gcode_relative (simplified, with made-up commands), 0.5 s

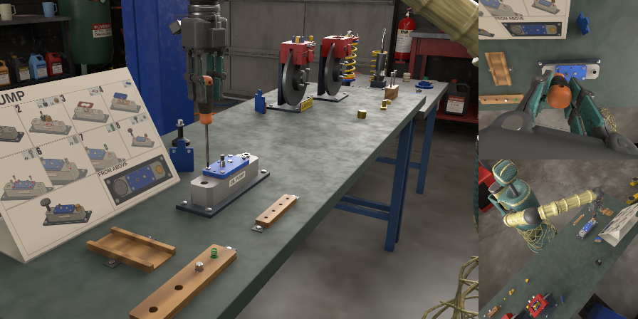R 751 235 242, 0 0 -100, -46 -89 0, 31. Camera 326 1094 453, 35 -87 -36, -93 -38 0

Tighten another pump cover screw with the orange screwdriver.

G91 G1 X-0.4 Y-0.3 Z6.8 A0.4 B0.1 C-23.4 S22.9
